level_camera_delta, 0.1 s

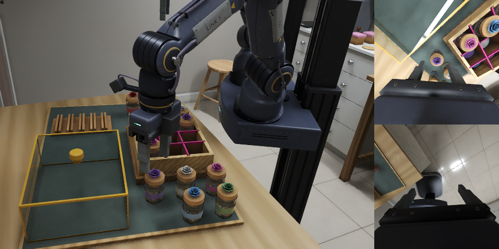R -67 260 1328, 0 100 0, 6 0 100, 110. L -39 405 577, 0 100 0, 51 0 86, 60. Base. Camera 1384, 3 48 87, 100 -7 0

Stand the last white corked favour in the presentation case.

R500500500 L500510501500500500500 B500500500
